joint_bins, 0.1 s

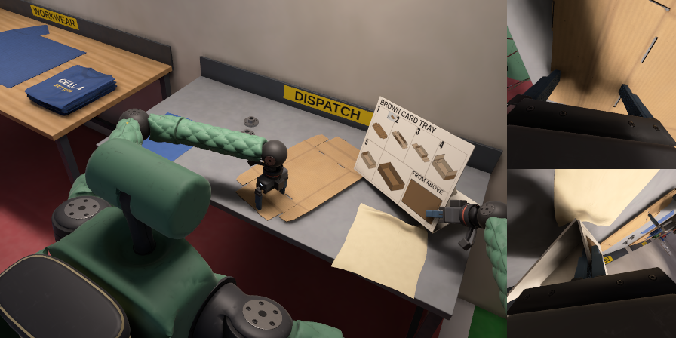R joints 69 72 -68 96 122 -58 -30, 804 -437 116, 30 71 -64, -73 60 33, 4. L joints 81 38 -87 115 81 -91 -26, 666 66 15, 0 1 -100, 97 -23 0, 109. Torso joints 549. Base. Camera -247 -439 1054, 64 41 -65, 55 -83 2

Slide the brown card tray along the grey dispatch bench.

128 128 128 129 127 129 130 0 128 128 128 128 128 128 128 255 128 128 128 128
